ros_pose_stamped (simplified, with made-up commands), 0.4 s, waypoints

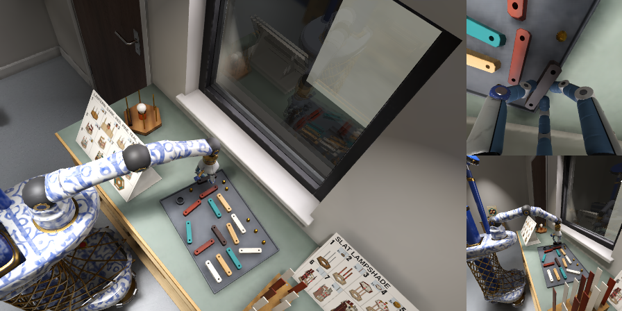R 648 -206 56, 1 0 -100, 27 96 0, 23, tips 0 -22 147, 15 10 145, -16 10 146. Base. Camera 61 -696 1423, 47 30 -83, 71 -69 15
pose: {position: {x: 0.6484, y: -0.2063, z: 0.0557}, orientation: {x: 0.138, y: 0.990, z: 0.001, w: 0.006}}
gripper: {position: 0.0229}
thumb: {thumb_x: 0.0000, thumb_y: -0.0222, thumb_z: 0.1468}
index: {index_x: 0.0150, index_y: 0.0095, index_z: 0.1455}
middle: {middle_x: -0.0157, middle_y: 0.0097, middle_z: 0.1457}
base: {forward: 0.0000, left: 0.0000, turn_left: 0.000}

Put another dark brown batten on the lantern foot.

pose: {position: {x: 0.6451, y: -0.0753, z: 0.1204}, orientation: {x: 0.088, y: 0.996, z: 0.000, w: 0.001}}
gripper: {position: 0.0077}
thumb: {thumb_x: 0.0000, thumb_y: -0.0162, thumb_z: 0.1446}
index: {index_x: 0.0148, index_y: 0.0049, index_z: 0.1445}
middle: {middle_x: -0.0154, middle_y: 0.0052, middle_z: 0.1450}
